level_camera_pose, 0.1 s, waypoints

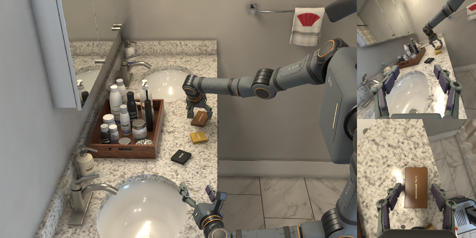R 58 1074 1664, 16 90 41, 93 0 -36, 74. L 18 967 1069, -28 -4 96, 87 41 27, 84. Camera 1106, -2 55 84, 100 4 0
R514768666516590541593500464074 L505742517472496596587541527084

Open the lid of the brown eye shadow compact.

R515769667516590541593500464074
